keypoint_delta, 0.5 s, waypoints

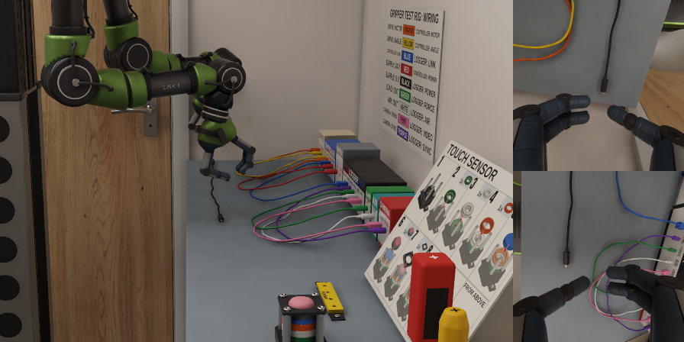R -43 420 1682, 37 91 17, 85 -41 33, 20, tips 0 -19 130, 12 18 131, -12 18 131. L -128 444 2268, 13 98 11, -99 14 -8, 21, tips 0 20 129, 12 -19 130, -12 -18 131. Base. Camera 527, 0 23 97, 100 -1 0

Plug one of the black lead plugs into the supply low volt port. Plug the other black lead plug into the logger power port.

R477520499468506497485512482t500500500i500499500m500500500 L500500500500499500500499500t500500500i500499500m500500500 B500500500
